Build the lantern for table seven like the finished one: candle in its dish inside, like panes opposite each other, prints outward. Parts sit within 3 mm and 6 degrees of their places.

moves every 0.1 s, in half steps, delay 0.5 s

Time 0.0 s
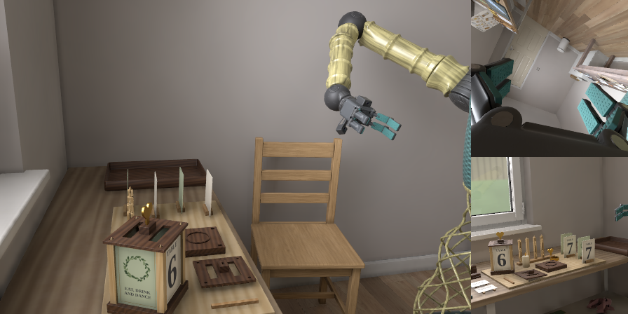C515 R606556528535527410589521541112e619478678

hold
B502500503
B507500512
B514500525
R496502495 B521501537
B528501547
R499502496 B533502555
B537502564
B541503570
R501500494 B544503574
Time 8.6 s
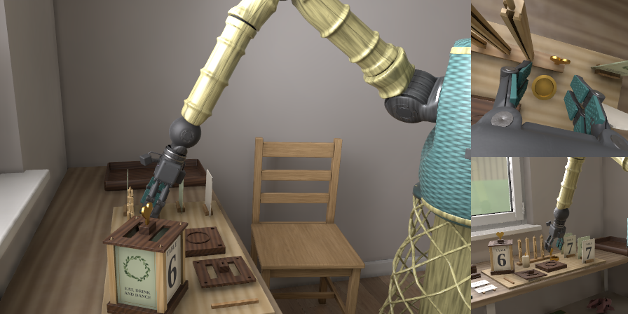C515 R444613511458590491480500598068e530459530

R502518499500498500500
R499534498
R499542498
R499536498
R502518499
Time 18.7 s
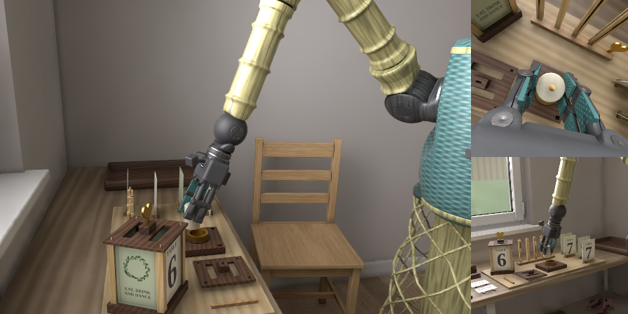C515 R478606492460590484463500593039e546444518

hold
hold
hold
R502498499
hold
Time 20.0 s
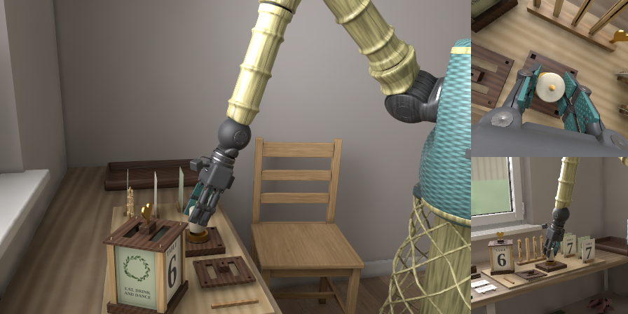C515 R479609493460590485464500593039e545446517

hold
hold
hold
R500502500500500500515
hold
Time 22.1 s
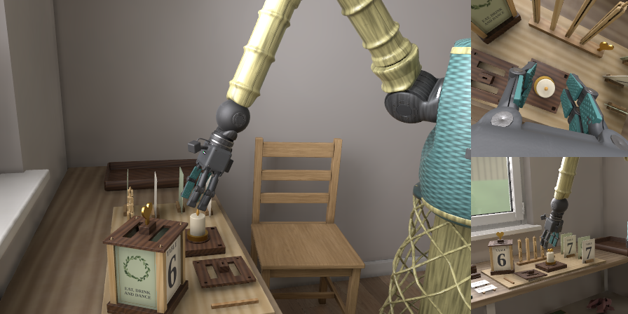C515 R476594491460590485465500594054e553437520

R414480458500508503500
R412478455500508503500
R421482457500508503500
R437494468498506501500
R457510478498504501500
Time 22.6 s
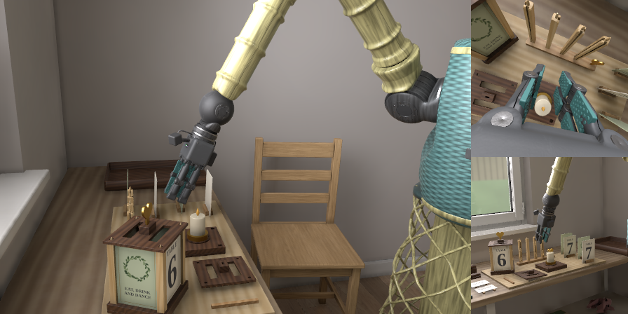C515 R463590484459590487469500595028e551441514

R476524488
R491532495
R499530498
R503520500
R503508500
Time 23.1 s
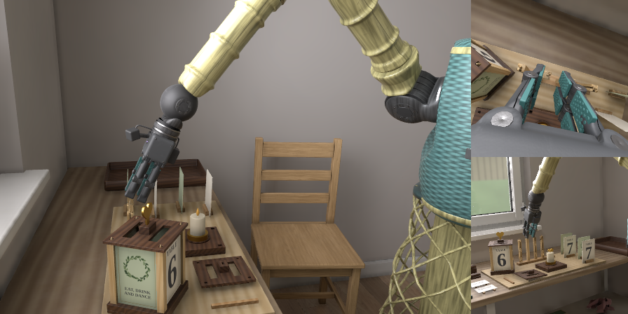C515 R442587474458590490476500597028e546450506

hold
hold
hold
R499518498500498500500
R499536498500496500500
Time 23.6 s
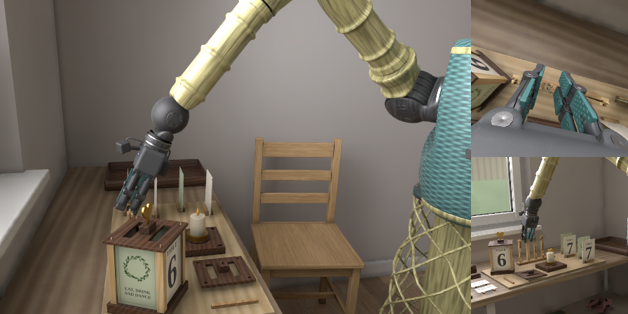C515 R440594473457590489476500597028e543454504

R499544498
R500536500
R502518499
hold
hold
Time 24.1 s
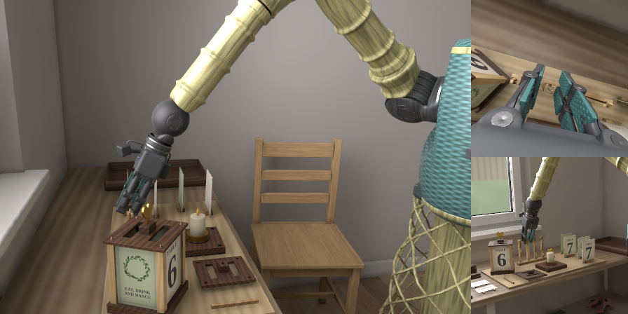C515 R440598472457590489475500597028e540457504

R500498500500500500480
hold
hold
hold
R503496500
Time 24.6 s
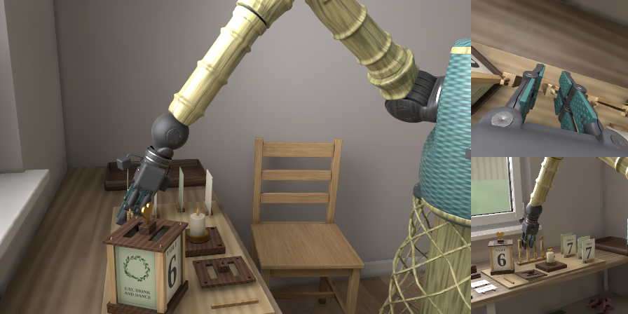C515 R440603472457590489474500597028e538460504

R503482500501500502494
R500466500
R503460500500500500500
R508464501
R518474504
R529486505
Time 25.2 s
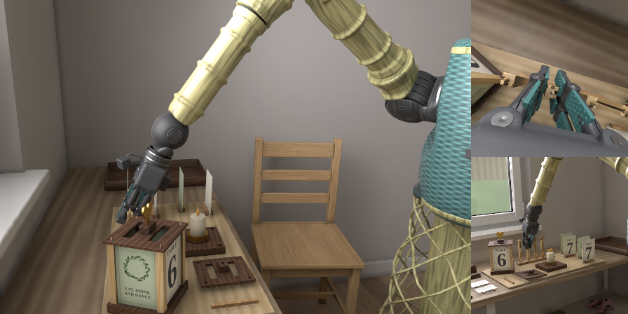C515 R440602472457590489474500597013e539459504

R541492506
R553494509
R572496515
R591496516
R602496520
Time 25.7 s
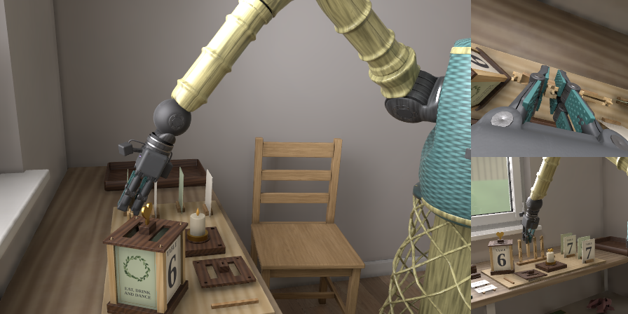C515 R442594473457590489474500597013e544452505

R604496520
R604496520500502497500
R602498520
R595498518
R582500515
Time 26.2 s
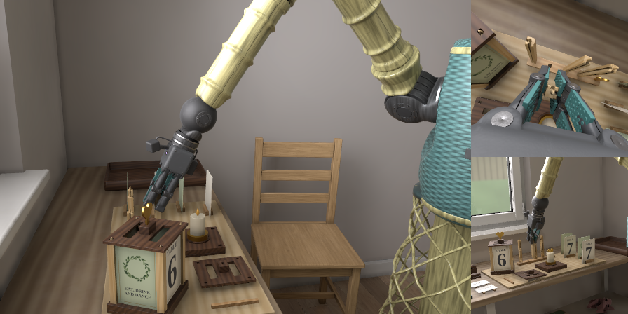C515 R461593477456589489474500597013e554443505

R556510510
R529518505
R511522501
R503518500
hold
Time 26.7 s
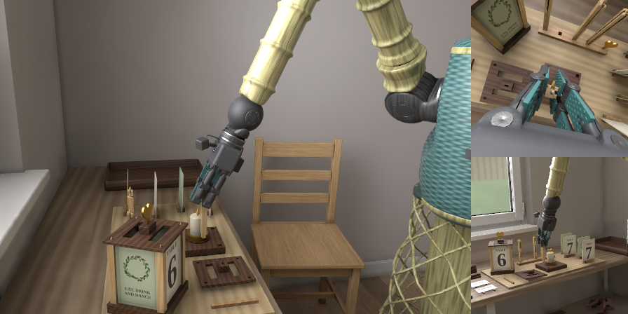C515 R488592482457590489475500597013e567433504

hold
hold
R500506500
R498512501
R498516501
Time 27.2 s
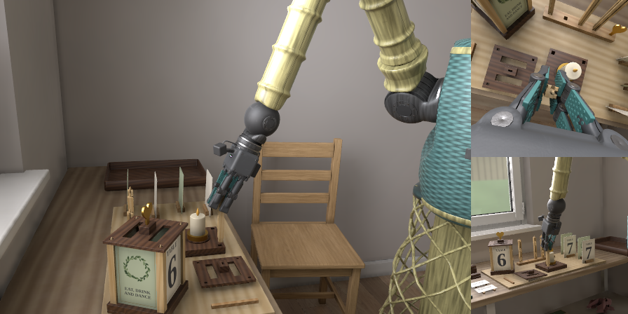C515 R494596483457590489475500597013e566435502

R500516500
R502514499
R502512499
R500508500
hold
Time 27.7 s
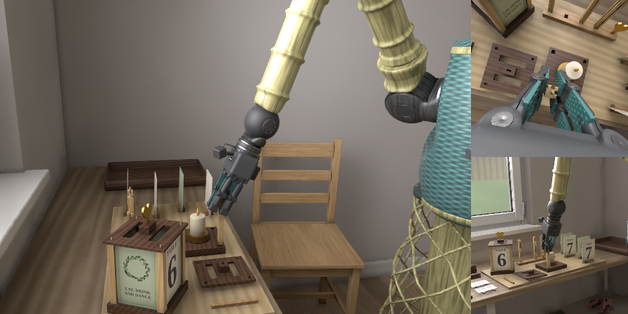C515 R493599484458590489475500597013e564437501

hold
R502502499500500500515
hold
hold
R500498500
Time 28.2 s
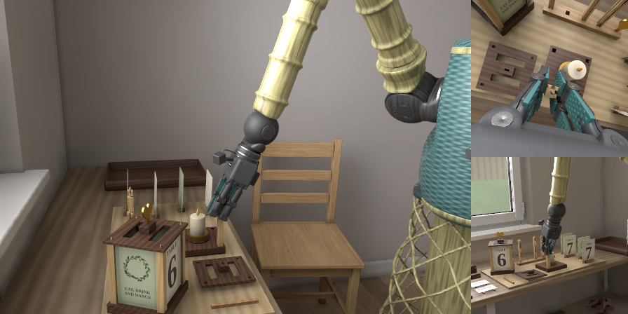C515 R493601484458590489475500597013e562438501

R500486500
R500464500
R503442500
R503424500
R500428500
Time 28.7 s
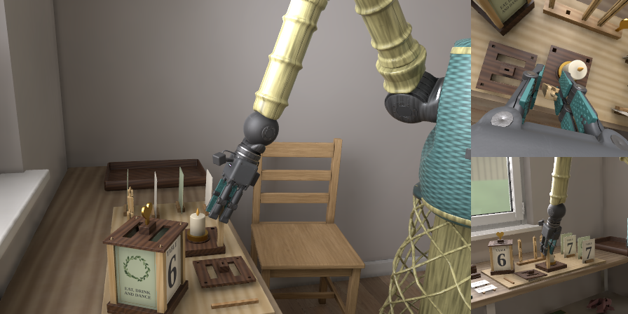C515 R493601483458590489475500597028e562438500

R499446498
R492466496
R480476490
R472488486
R464498483
